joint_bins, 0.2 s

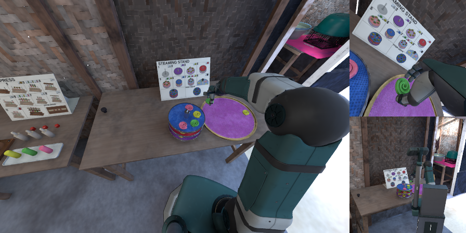R joints -21 21 104 18 0, 598 219 170, 0 0 -100, 93 36 0, 48, tips 15 14 124, 21 78 125, 4 77 125. Torso joints 565. Base. Head 24 53. Camera 8 204 708, 55 25 -80, 41 -91 0

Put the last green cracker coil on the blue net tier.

112 122 128 136 127 90 128 128 128 128 128 128 128 128 128 128 128 128 128 128 128
